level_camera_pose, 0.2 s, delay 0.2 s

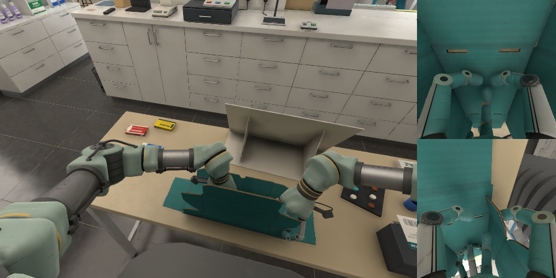R 211 632 249, -37 90 -23, -64 -43 -64, 45, tips 0 -30 132, 28 15 133, -26 15 133. L 57 665 340, 16 99 -5, -24 9 97, 16, tips 0 15 133, 14 -8 133, -13 -8 133. Base. Camera 669, 0 71 70, 100 0 0
R553658312463590477436457436045t500500500i500500500m500500500 L514666335516599495476509597016t500500500i500500500m500500500 B500500500

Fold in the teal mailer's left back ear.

R551656317470594485455472415043i497499499 L513669335516599493476510596035t500515509i511491508
